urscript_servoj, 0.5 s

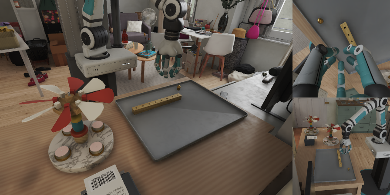R joints -24 9 113 0 58 111, 479 183 136, 0 -1 -100, 4 -100 1, 29, tips 0 -22 146, 22 -7 147, 14 19 146, -13 18 146, -21 -7 147. Torso joints 580. Base. Camera 959 -258 431, -68 47 -56, 55 83 3
servoj([-0.4114, 0.1564, 1.9716, -0.0031, 1.0175, 1.9415])
rq_move(208)
set_thumb([0.000, -0.022, 0.146])
set_index([0.022, -0.007, 0.147])
set_middle([0.014, 0.019, 0.146])
set_ring([-0.013, 0.018, 0.146])
set_little([-0.021, -0.007, 0.147])
set_torso([0.580])
set_base([0.000, 0.000, 0.0000])

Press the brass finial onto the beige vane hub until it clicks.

servoj([-0.6125, 0.3263, 1.9176, 0.0034, 0.8953, 2.1303])
set_thumb([0.000, -0.023, 0.146])
set_index([0.021, -0.007, 0.147])
set_middle([0.014, 0.018, 0.146])
